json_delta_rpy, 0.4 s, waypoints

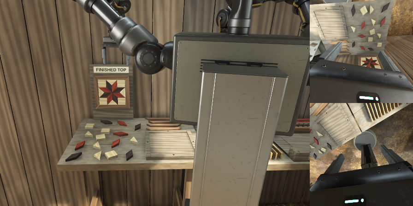R 318 10 453, 0 0 -100, 0 -100 0, 110. L 372 512 451, 0 0 -100, 0 100 0, 110. Base. Camera -673 86 654, 92 20 -35, 22 -98 2

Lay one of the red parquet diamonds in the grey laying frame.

{"right": {"position": {"x": -1.1, "y": 1.0, "z": -0.1}, "rotation": {"roll": 0.0, "pitch": -0.1, "yaw": 0.0}}, "left": {"position": {"x": -2.0, "y": 1.4, "z": 0.0}, "rotation": {"roll": 0.0, "pitch": -0.1, "yaw": 0.0}}, "base": {"forward": 1.0, "left": 0.0, "turn_left": -8.7}}
